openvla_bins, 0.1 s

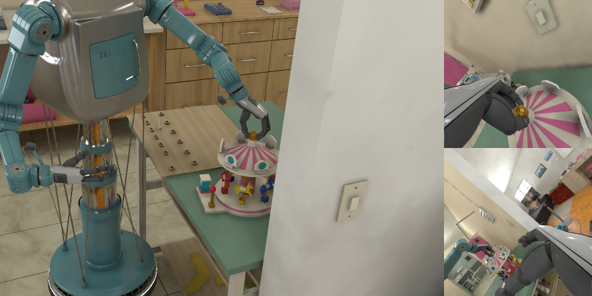R -367 38 1576, 66 -39 65, 75 39 -53, 96, tips 15 -12 123, 21 106 124, 4 106 125. L 102 -42 1766, -8 86 50, -99 -14 8, 21, tips 16 -30 123, 21 -65 124, 4 -66 124. Base. Camera 1084, 7 -87 -50

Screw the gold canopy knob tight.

128 128 128 128 128 128 255 128 128 128 128 128 128 128 128 128 128 128 128 128 128 128 89 128 129 128 128 128 128 128 127 128 128 128 128
